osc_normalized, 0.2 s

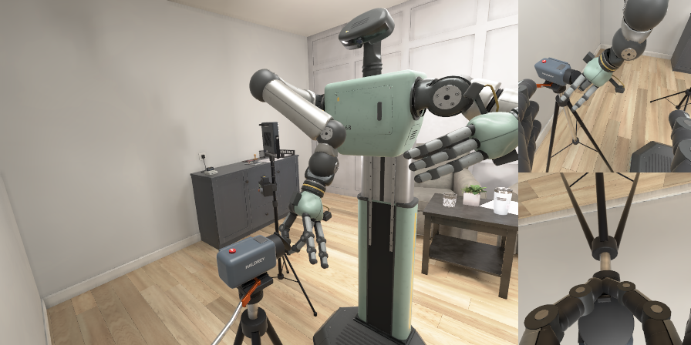R 575 19 1002, 58 -8 -81, 13 99 0, 0, tips 0 -10 145, 23 92 137, 0 3 147, -23 94 137. L 436 255 1216, 24 -89 -39, -97 -24 -4, 126, tips 0 76 145, 23 -74 147, 0 -74 147, -23 -74 147. Camera 999 392 1323, -66 -72 -21, -72 69 -9

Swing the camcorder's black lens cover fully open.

[-0.070, 0.008, 0.060, 0.000, 0.013, 0.001, 1.00, 0.000, 0.086, -0.055, 0.000, -0.030, 0.023, 0.000, -0.117, -0.100, 0.000, -0.007, 0.006, 0.000, 0.000, 0.000, 0.000, 0.000, 0.000, -1.00, 0.000, 0.000, 0.000, 0.000, 0.000, 0.000, 0.000, 0.000, 0.000, 0.000, 0.000, 0.000]
